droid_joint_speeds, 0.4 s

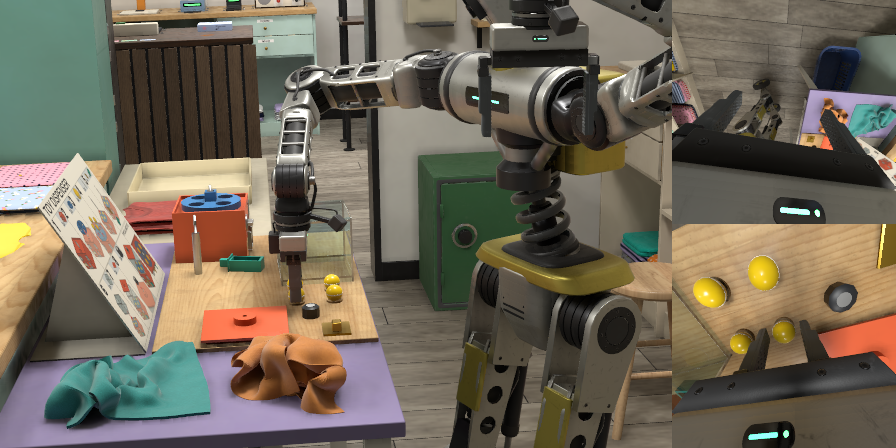R joints 79 64 -109 118 -109 67 -94, 348 -265 34, 0 0 -100, 46 89 1, 43. L joints 168 67 -138 92 -63 115 -103, 340 420 444, 0 0 -100, 84 -54 0, 110. Torso joints 474. Base. Camera 1163 1461 697, -45 -85 -27, -88 47 -4

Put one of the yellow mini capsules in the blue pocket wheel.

[0.02, 0.02, 0.02, 0.02, 0.03, 0.03, -0.01, 0.77, 0.00, 0.00, 0.00, 0.00, 0.00, 0.00, 0.00, 0.00, 0.000, 0.000, 0.000, 0.000]
